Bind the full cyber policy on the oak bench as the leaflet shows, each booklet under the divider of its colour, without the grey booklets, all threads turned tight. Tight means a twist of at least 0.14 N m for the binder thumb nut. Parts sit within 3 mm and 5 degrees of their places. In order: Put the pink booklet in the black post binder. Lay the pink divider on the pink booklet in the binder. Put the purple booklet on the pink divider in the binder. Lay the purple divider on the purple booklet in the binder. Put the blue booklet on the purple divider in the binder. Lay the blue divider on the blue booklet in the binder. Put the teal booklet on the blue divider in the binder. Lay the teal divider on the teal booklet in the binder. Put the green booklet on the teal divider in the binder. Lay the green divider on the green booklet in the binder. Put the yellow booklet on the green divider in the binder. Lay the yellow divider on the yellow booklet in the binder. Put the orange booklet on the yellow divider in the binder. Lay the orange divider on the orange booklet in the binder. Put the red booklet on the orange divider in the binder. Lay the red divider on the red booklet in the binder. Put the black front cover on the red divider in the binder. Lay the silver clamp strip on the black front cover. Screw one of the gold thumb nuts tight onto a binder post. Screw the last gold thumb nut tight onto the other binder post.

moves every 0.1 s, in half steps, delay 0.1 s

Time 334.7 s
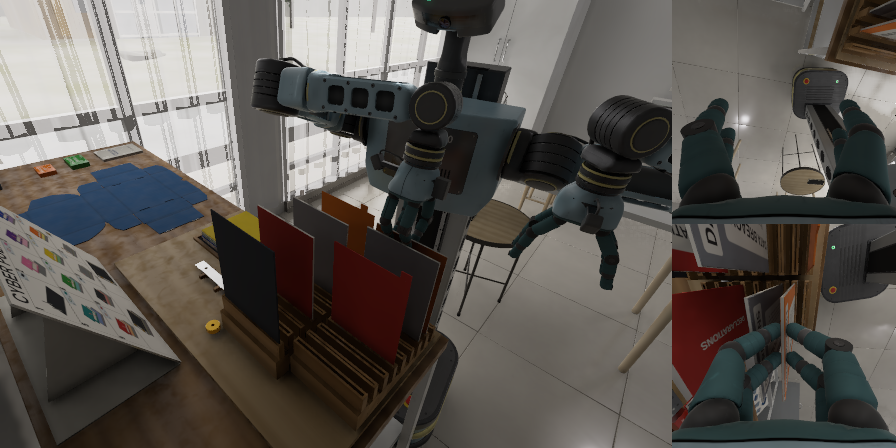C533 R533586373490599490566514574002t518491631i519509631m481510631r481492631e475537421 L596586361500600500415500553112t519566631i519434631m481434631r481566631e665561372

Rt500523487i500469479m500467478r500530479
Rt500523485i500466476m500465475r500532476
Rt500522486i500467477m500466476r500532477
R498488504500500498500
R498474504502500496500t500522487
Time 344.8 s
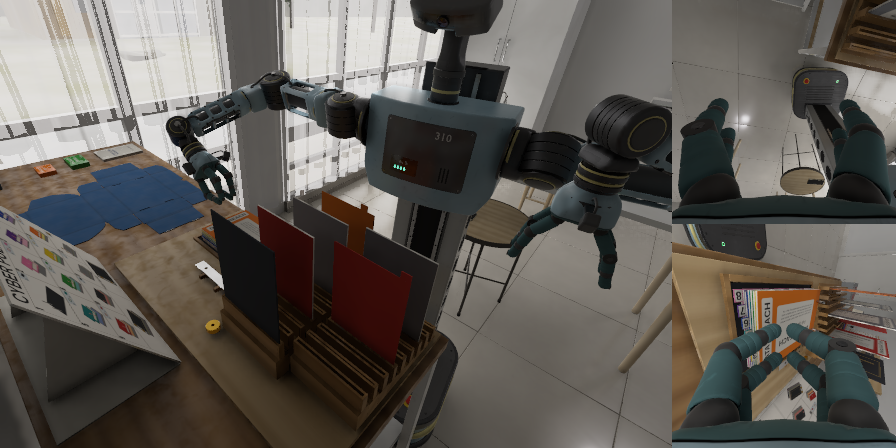C533 R432615456562562451552422467005t518490630i519511630m481511631r481490630e460561522 L596585361500600500415500553112t519566631i519434631m481434631r481566631e665560372

R581430450498454532500
R583432448496454532500
R585432449496454532500e494508496
R585432449496454532500r500499500e485508485
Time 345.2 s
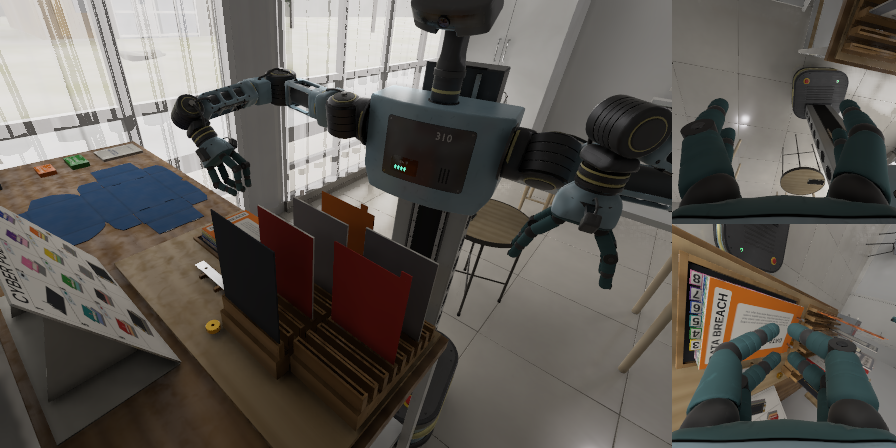C533 R446603448559574467574434484007t518488631i519511631m481512631r481489631e462559524 L596585361500600500415500553112t519566631i519434631m481434631r481566631e665560372

R585430451496454532500e475508475
R585432451498452532500
R585434451498452532500
R585434449496452532500
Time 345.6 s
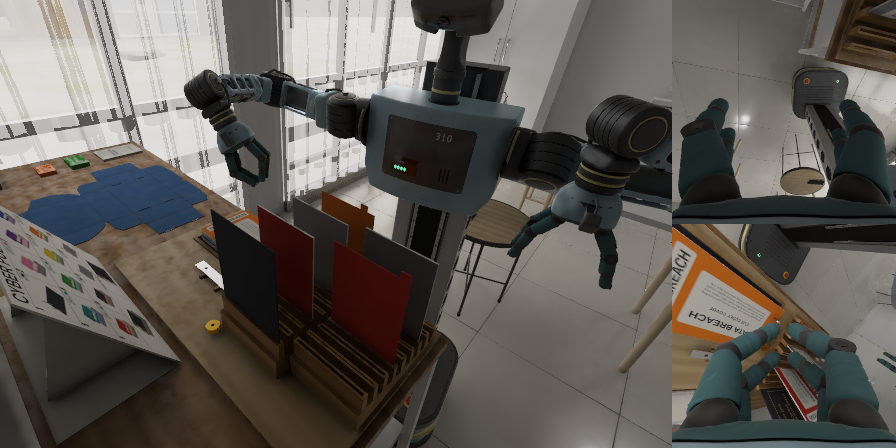C533 R460591439549585482587451508007t518488631i519511631m481512631r481488631e459560521 L596585361500600500415500553112t519566631i519434631m481434631r481566631e665560372

R587434449496454530500
R587432451496454530500
R587434451498454530500
R589440449498454532500e452476351
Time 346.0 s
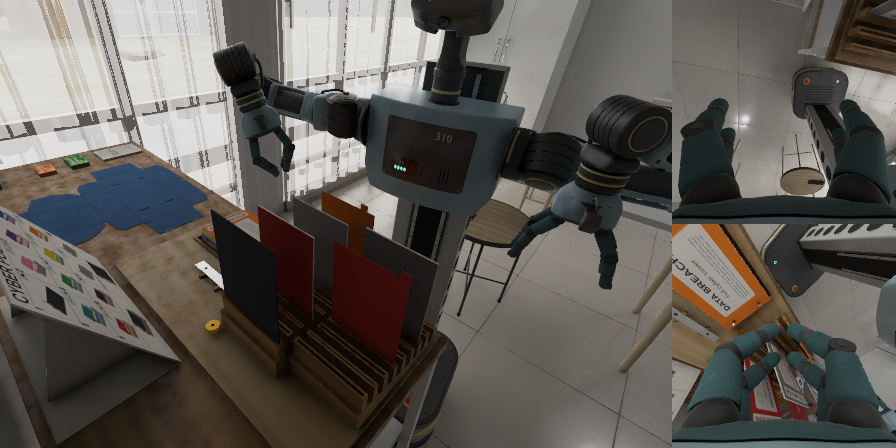C533 R474580430534594493589470533007t518488631i519511631m481512631r481488631e448560506 L596585361500600500415500553112t519566631i519434631m481434631r481566631e665560372

R593454443498454532500
R600468435496452532500
R604488430496454530500e509442336
R604504426496456528500e528428355
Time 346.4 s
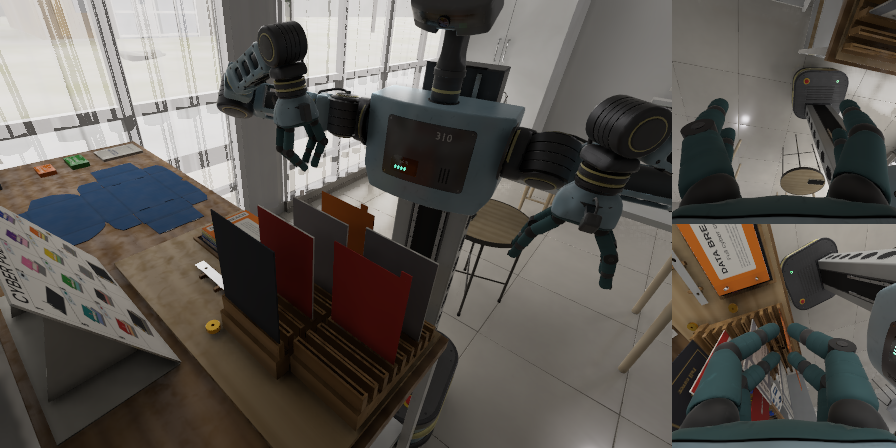C533 R490572419515599499581488558007t518488631i519511631m481512631r481488631e441555478 L596585361500600500415500553112t519566631i519434631m481434631r481566631e665560372

R594526433499464524500e537440378
R577542442499474518500e537462400
R554554461497486510500e524494433
R531558476
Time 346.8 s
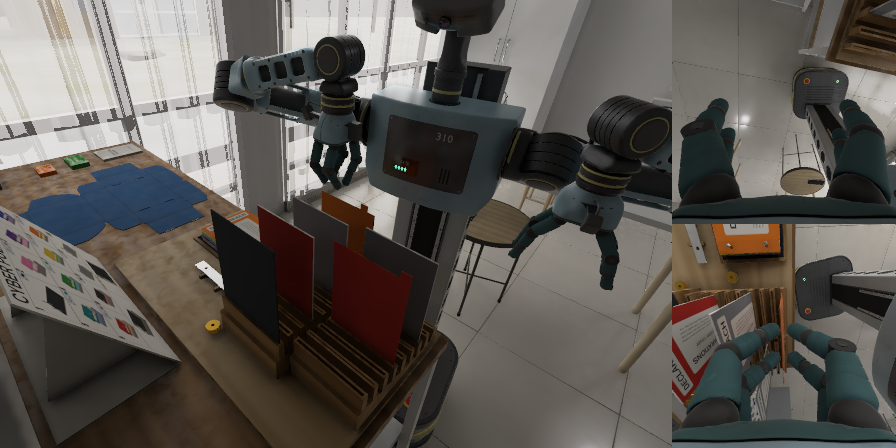C533 R505577407500600501568499573007t518488631i519511631m481512631r481488631e447545454 L596586361500600500415500553112t519566631i519434631m481434631r481566631e665560372

R515552491498498500500
R504542498
R500530502
R500520502
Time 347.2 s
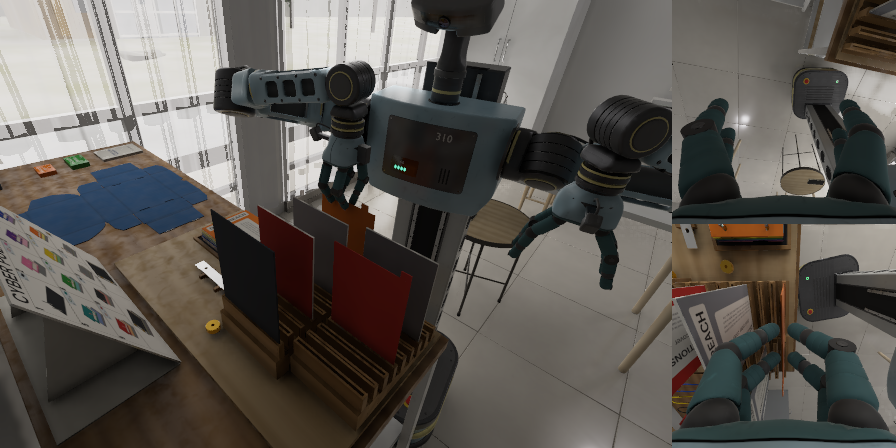C533 R508586405499600500567500574007t518488631i519511631m481512631r481488631e448547449 L596585361500600500415500553112t519566631i519434631m481434631r481566631e665560372

hold
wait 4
R500500504
R498500504
hold
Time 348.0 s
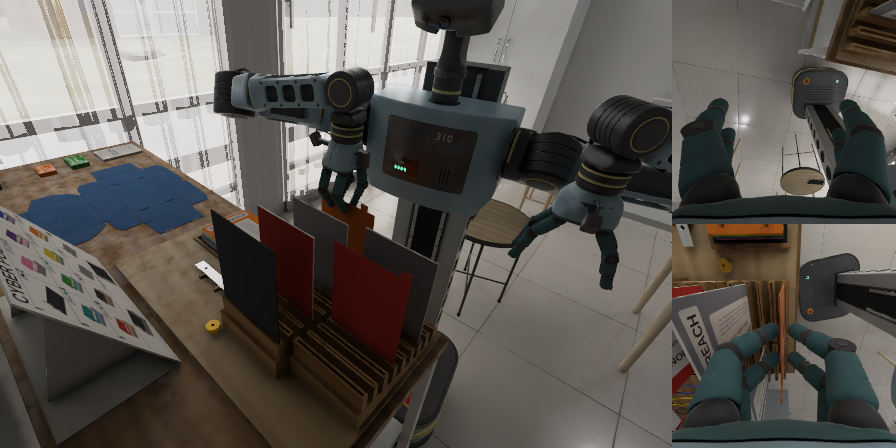C533 R508588405500600500567500574007t518488631i519511631m481512631r481488631e447548449 L596585361500600500415500553112t519566631i519434631m481434631r481566631e665561372

R498500504
hold
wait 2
Rt500505500i500496500m500495500r500504500
hold
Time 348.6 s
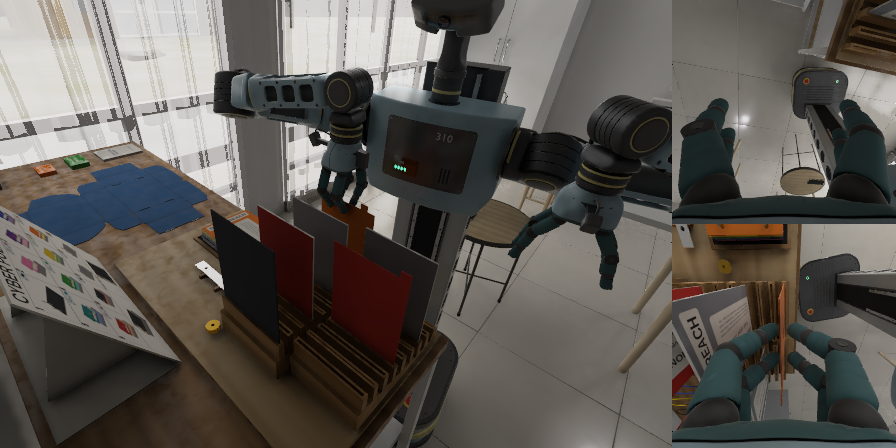C533 R507588405500600500567500574007t518488631i519511631m481512631r481488631e447548449 L596585361500600500415500553112t519566631i519434631m481434631r481566631e665560372

Rt500506500i500496500r500504500
Rt500505500i500496500m500495500r500505500
R500494502t500501500i500496500m500499500
R500484502t500506497i500493497m500492496r500506497
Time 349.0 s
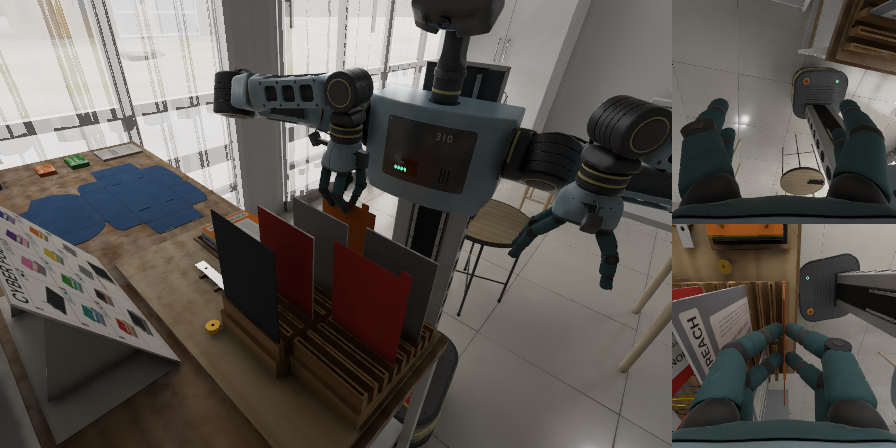C533 R507588405500600500567500574000t518493632i519508631m481508631r481492631e447548449 L596585361500600500415500553112t519566631i519434631m481434631r481566631e665560372

R500466504t500515492i500479488m500478488r500519489
R498446506t500523485i500469477m500468477r500530478
R487436515496500496500t500524484i500467475m500466475r500532476
R468436532492500492500t500523485r500531477
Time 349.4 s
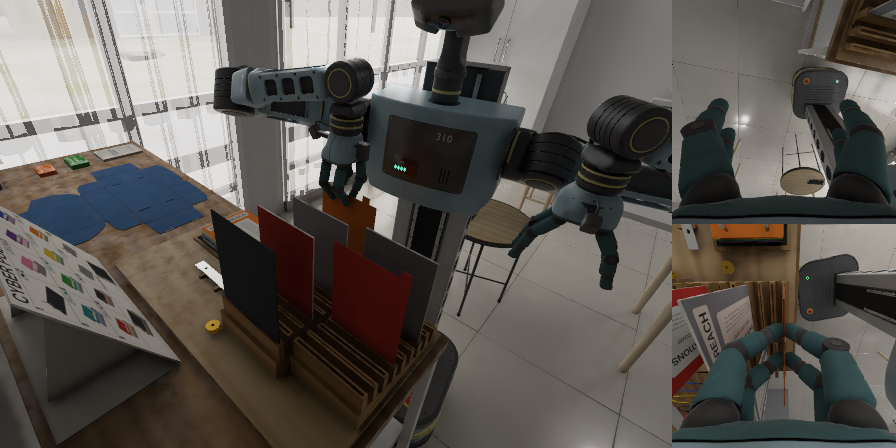C533 R507583405500600500567500574000t518495631i519506630m481506631r481494630e448546449 L596586361500600500415500553112t519566631i519434631m481434631r481566631e665560372

R443448553489500485500i500468476
R420462574485500481500t500522486
R403472587481500479500
R397476595479500477500
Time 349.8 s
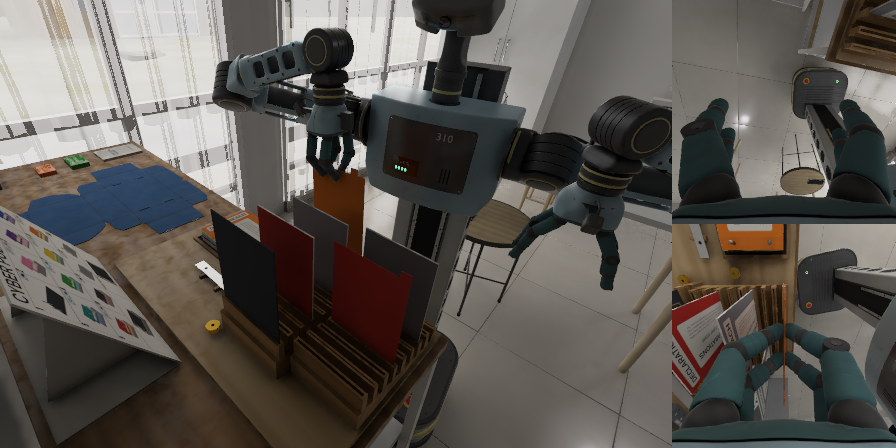C533 R499573412507600493567500575000t518495630i519506630m481505630r481494630e443548464 L596586361500600500415500553112t519566631i519434631m481434631r481566631e665561372

R397478595479500477500
R399478595481500477500
R403482589483502477500
R409488581485504475500
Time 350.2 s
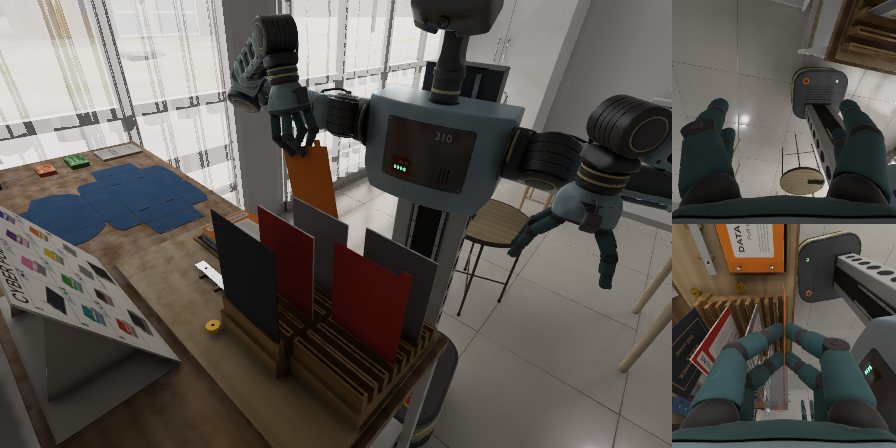C533 R481569428522596480567500574000t518495630i519506630m481505630r481494630e446557499 L596585361500600500415500553112t519566631i519434631m481434631r481566631e665561372

R422500564491510473500e557524593
R440516543500514468500e541518558
R455528524506518464500e526512533
R463536512510522462500e517508521
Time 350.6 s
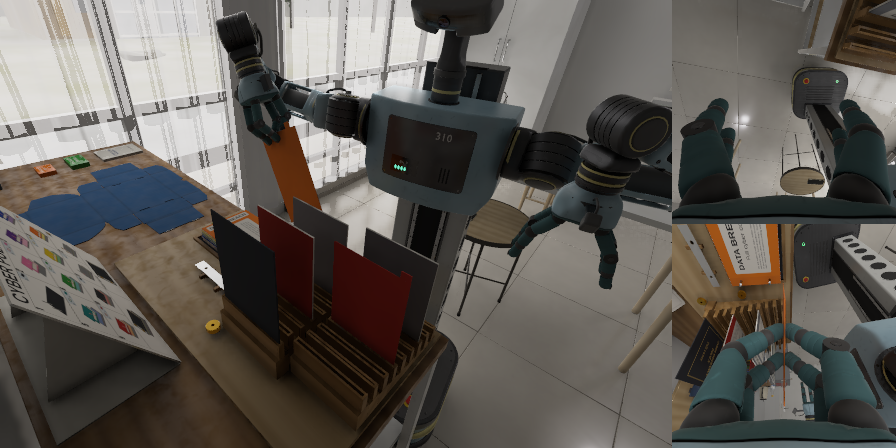C533 R468568440537589472570493571000t518495630i519506630m481505630r481494630e456562518 L596585361500600500415500553112t519566631i519434631m481434631r481566631e665560372

R468540506512524463500
R470540506512524463500
R470540506512524463500
R470540508512522463500
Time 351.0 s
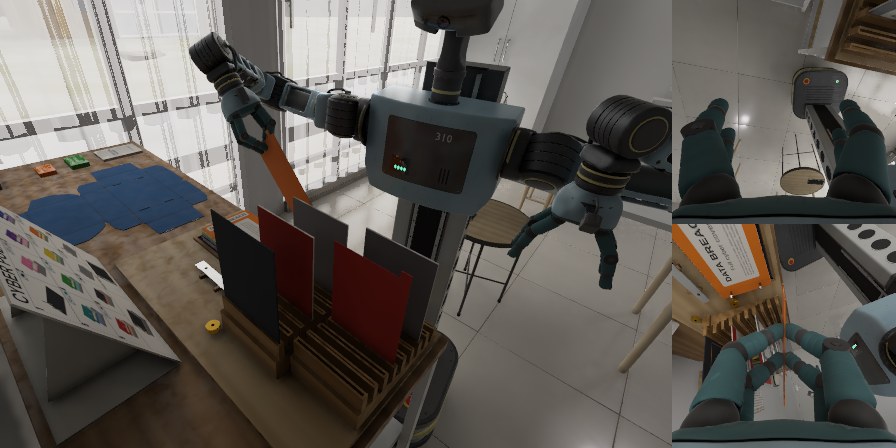C533 R462575441553580472574472561000t518495630i519506630m481505630r481494630e459563521 L596585361500600500415500553112t519566631i519434631m481434631r481566631e665560372

R470540508512524463500
R472540508512524463500
R472540506512524463500
R472540506512522463500
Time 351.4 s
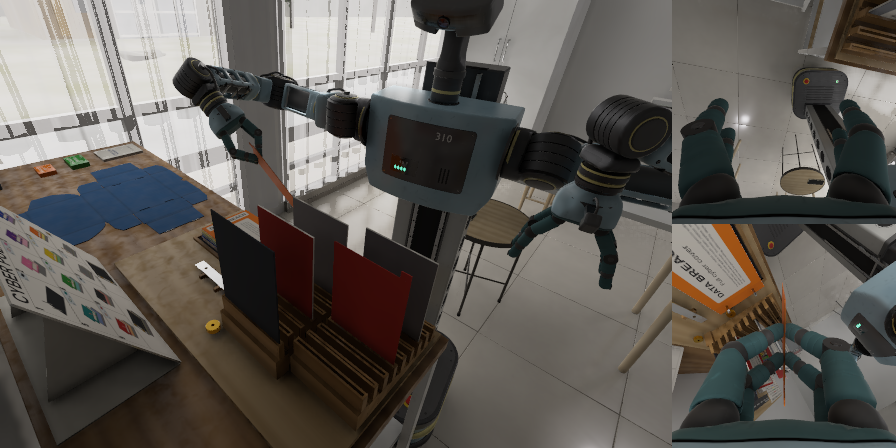C533 R456582443567567468573450547000t518495630i519506630m481505630r481494630e460562522 L596585361500600500415500553112t519566631i519434631m481434631r481566631e665560372

R472540506512522463500
R472540506512522463500
R472540508512524463500
R472540508512524463500
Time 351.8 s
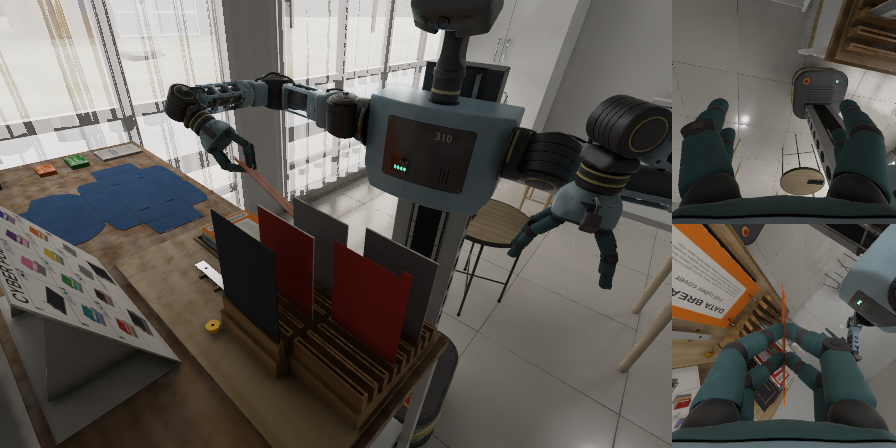C533 R451589443577552463564430534000t518495630i519506630m481505630r481494630e459562522 L596585361500600500415500553112t519566631i519434631m481434631r481566631e665560372

R473542509512524463500
R473540509512524463500
R474540507512524463500
R473540509512524461500
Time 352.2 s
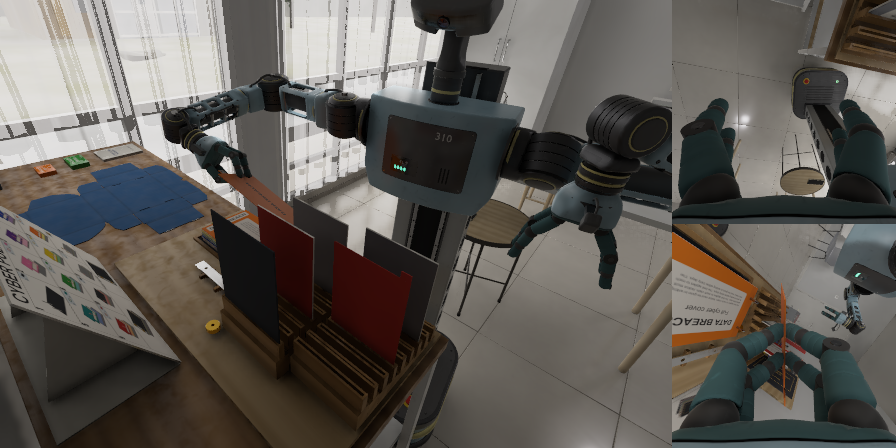C533 R446596444581536454549415520000t518495630i519506630m481505630r481495630e458562520 L596585361500600500415500553112t519566631i519434631m481434631r481566631e665560372

R474540507510522460500t500522487i500467475
R473540509510522462500
R474540507512522463500
R475542509512524463500
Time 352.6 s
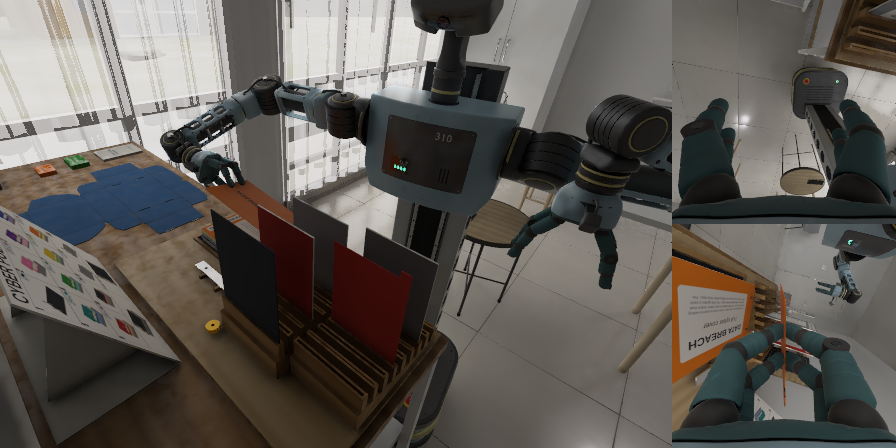C533 R441602445581519445528404508000t518495630i519506630m481505630r481495630e455563516 L596585361500600500415500553112t519566631i519434631m481434631r481566631e665560372

R478542507512522465500
R482542507510518472500
R488536505507512480500
R496528502
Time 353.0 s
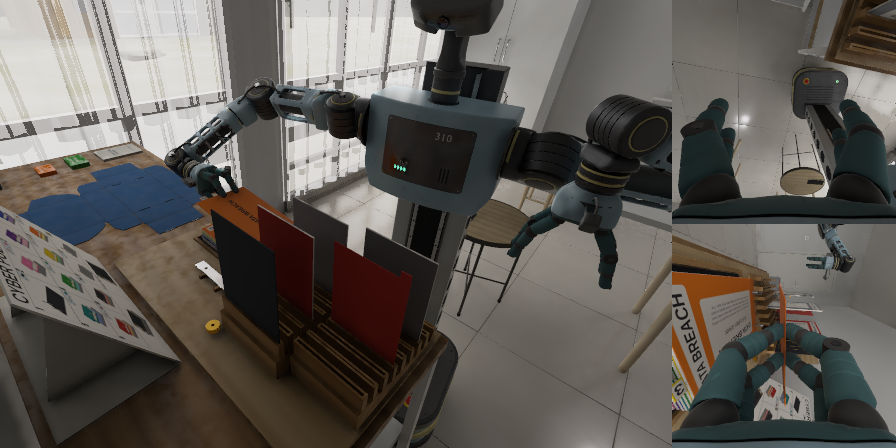C533 R436610446576506436507400499000t518495630i519506630m481505630r481495630e452565512 L596585361500600500415500553112t519566631i519434631m481434631r481566631e665560372

R500518500
R502508500500502500500
hold
hold
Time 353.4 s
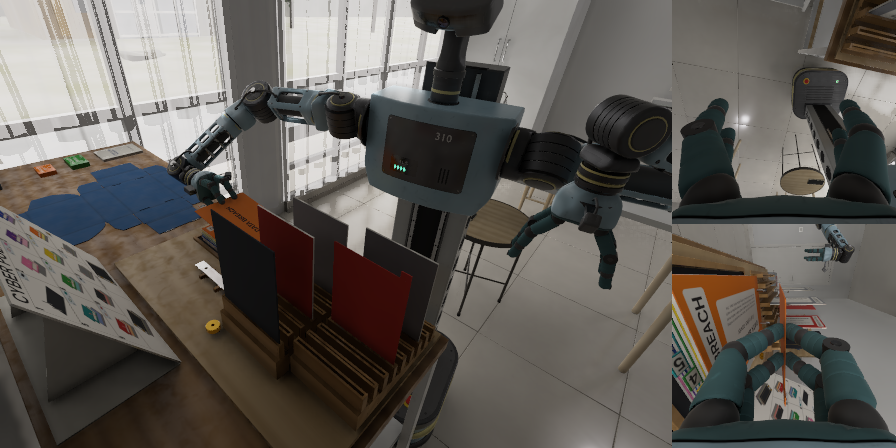C533 R435614446574504433503400498000t518495630i519506630m481505630r481495630e450567509 L596585361500600500415500553112t519566631i519434631m481434631r481566631e665560372

hold
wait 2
R504498500
hold
hold
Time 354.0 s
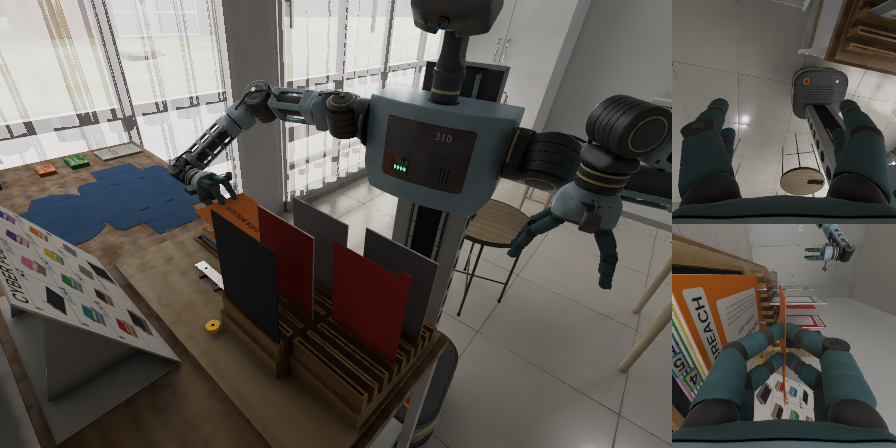C533 R436614446574504433503400498000t518495630i519506630m481505630r481495630e450567510 L596585361500600500415500553112t519566631i519434631m481434631r481566631e665560372

hold
R502500508
R499504514
R499510524502500502500
R498512530502498504500
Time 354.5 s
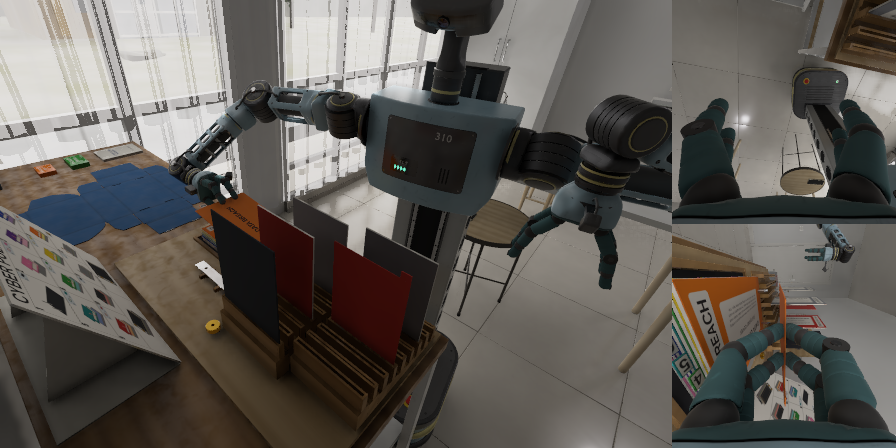C533 R435614448574504433503400497000t518495630i519506630m481505630r481495630e451566510 L596585361500600500415500553112t519566631i519434631m481434631r481566631e665560372

R498512530
R499510524
R499506514502500502500
R502506506
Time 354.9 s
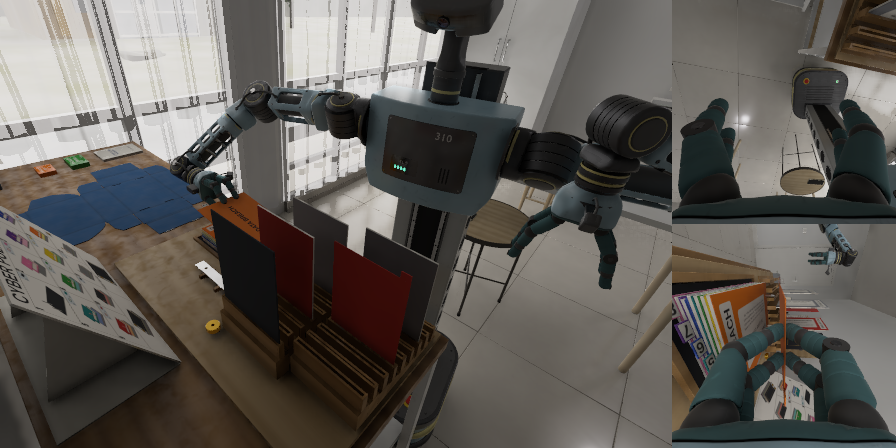C533 R435617452575506434505400497000t518495630i519506630m481505630r481495630e451567510 L596585361500600500415500553112t519566631i519434631m481434631r481566631e665560372

R502524502502500502500
R504542500504500504500
R504536500
hold
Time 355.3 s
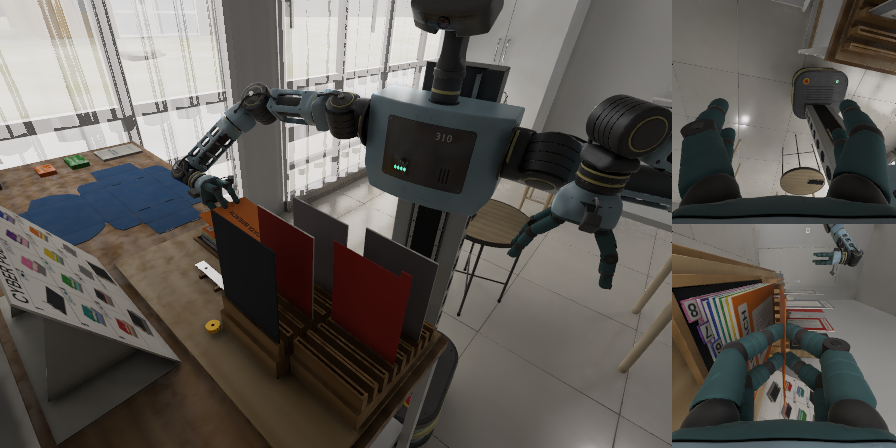C533 R435622452574508434506400495000t518495630i519506630m481505630r481495630e450568508 L596585361500600500415500553112t519566631i519434631m481434631r481566631e665560372

R502504500
hold
Rt500521487i500467474m500467475r500530478
Rt500516491i500473482m500474483r500524485
Rt500506497i500490495m500490495r500509496
Rt500499500i500501500m500501500r500499500
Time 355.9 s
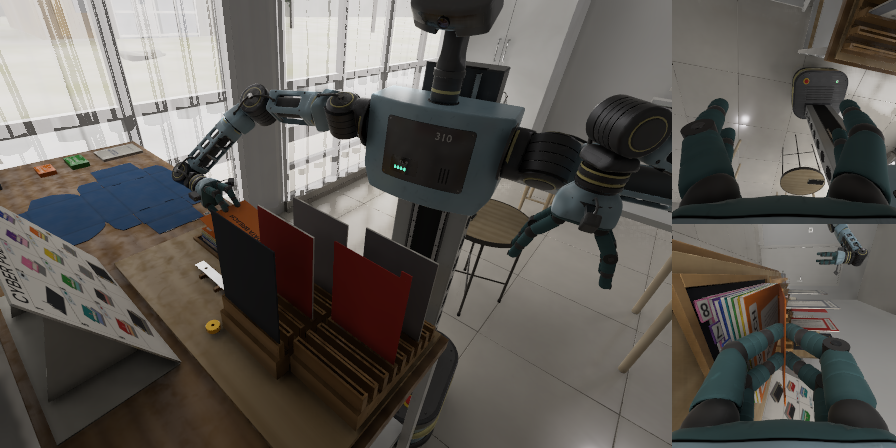C533 R435623452574509434507400494000t518495630i519506630m481506630r481494630e449568507 L596585361500600500415500553112t519566631i519434631m481434631r481566631e665560372

Rt500497500i500503500m500503500r500497500
Rt500496500i500504500m500504500r500496500
hold
hold
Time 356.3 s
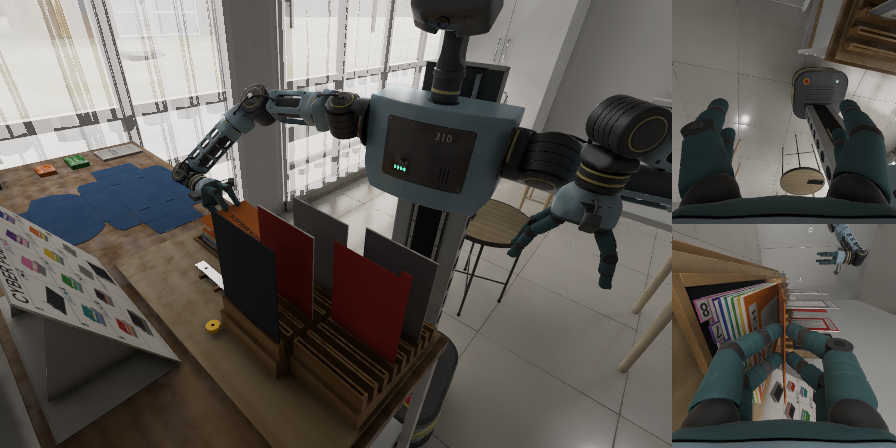C533 R435623452574509434507400494002t518491631i519509631m481509631r481491630e449568507 L596585361500600500415500553112t519566631i519434631m481434631r481566631e665560372

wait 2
R502500502504500504500
R502498500509500511500
R504498500517500519500
R506496498525500527500
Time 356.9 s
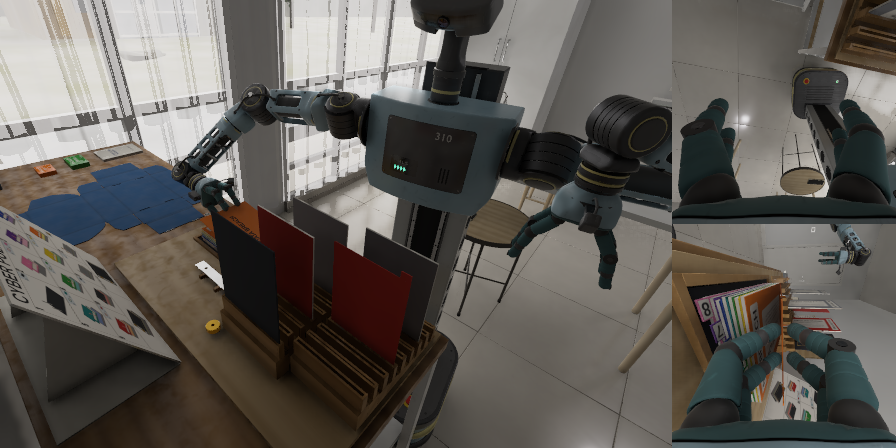C533 R435623452574512434509401492005t518490631i519511631m481511631r481489630e450568508 L596585361500600500415500553112t519566631i519434631m481434631r481566631e665560372

R506496498528500534500e531474552
R506494498532500536500
R504496500532500536500
R498496504530500534500i500499500
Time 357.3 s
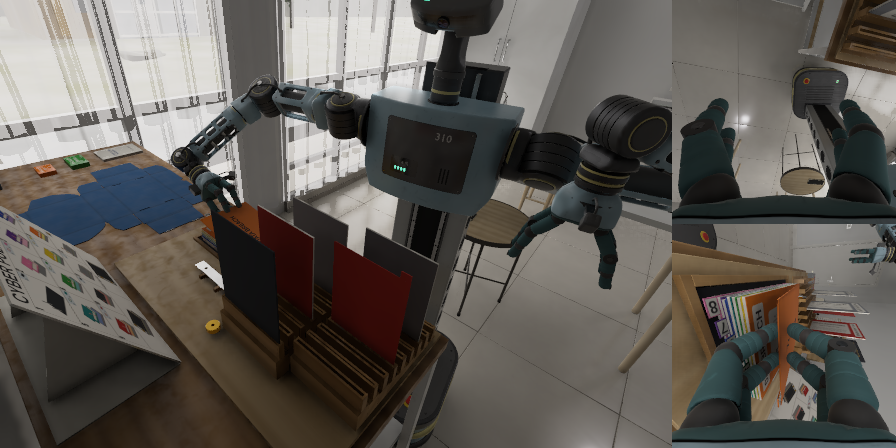C533 R436624452570536438527407476005t518490631i519511631m481511631r481489630e455563516 L596585361500600500415500553112t519566631i519434631m481434631r481566631e665561372

R485496513523500525500e519492523
R473496525513500517500
R464490534506500508500r500501500
R464480532502498506500
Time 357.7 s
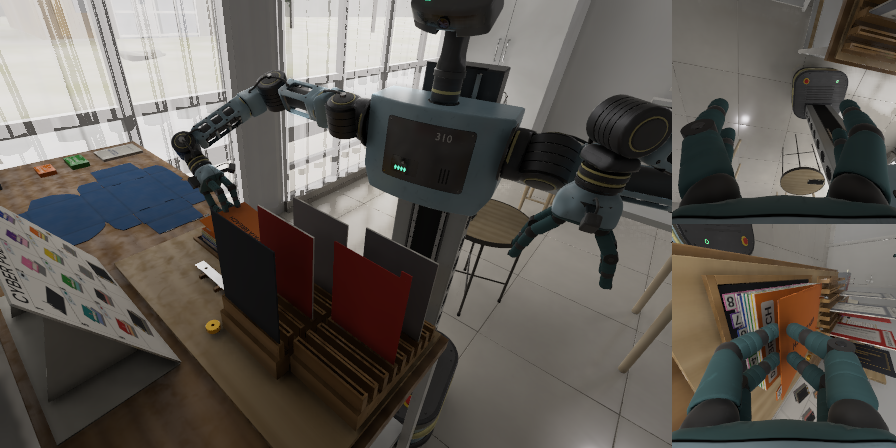C533 R433623454562556445541417463004t518490631i519510631m481511631r481489630e459561521 L596585361500600500415500553112t519566631i519434631m481434631r481566631e665560372

R479456511502492508500i500501500
R499436484499482514500t500499500m500501500r500499500
R523422451499470520500
R538418428498462528500i500501500
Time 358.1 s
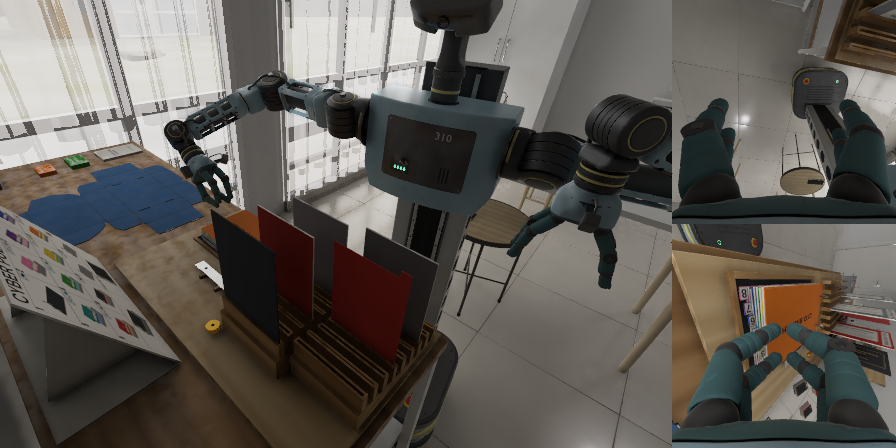C533 R429617457561560448547420464005t518489631i519511631m481511631r481490630e459561521 L596585361500600500415500553112t519566631i519434631m481434631r481566631e665560372

R547420412498456532500t500499500
R549420409498454534500r500499500
R549420407496454534500
R549420409496454534500
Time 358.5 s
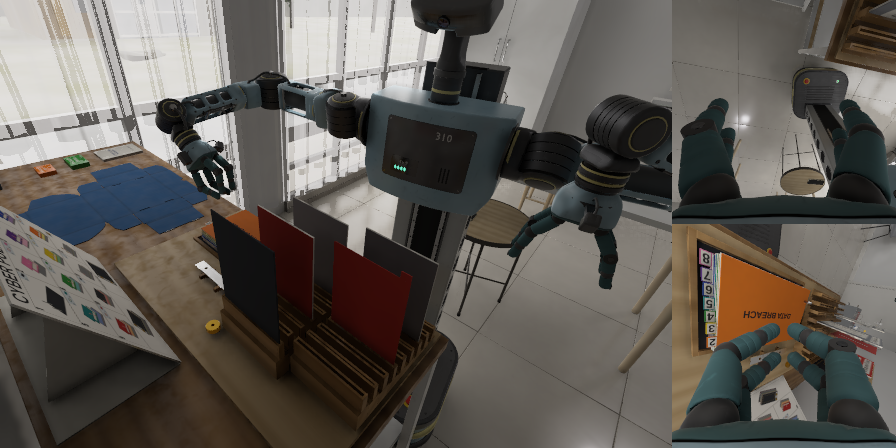C533 R435604443560571463569431479007t518488631i519511631m481512631r481489630e456560517 L596585361500600500415500553112t519566631i519434631m481434631r481566631e665560372

R551422409496454532500
R551422409496452532500
R551422409496452534500
R553422409496454534500e460490384
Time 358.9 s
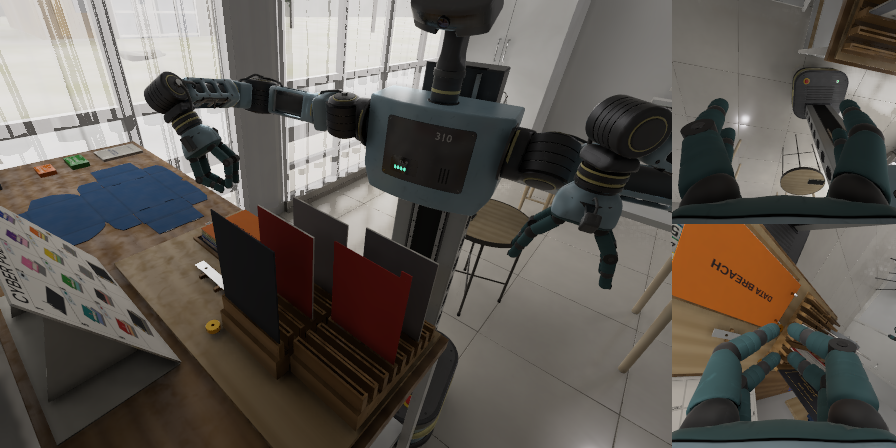C533 R443590427553582479584446502007t518488631i519511631m481512631r481488630e448562505 L596585361500600500415500553112t519566631i519434631m481434631r481566631e665560372

R553422409496454534500e469478376
R553422409496454534500
R553424409496454534500e491458365
R557428409498454534500e507436374
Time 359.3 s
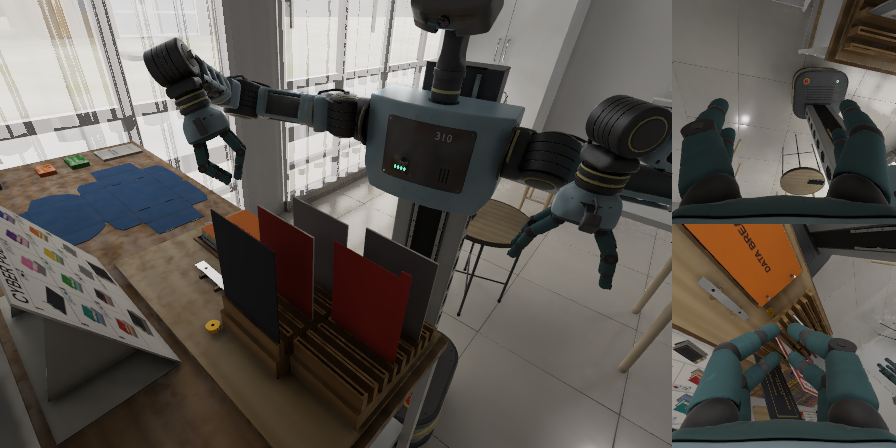C533 R452577410539592491589465528007t518488631i519511631m481512631r481488630e441559484 L596585361500600500415500553112t519566631i519434631m481434631r481566631e665560372

R563440407498454534500e522418387
R571456406496454534500e534414398
R579480404496454534500e545414406
R585500404496456534500e555420413
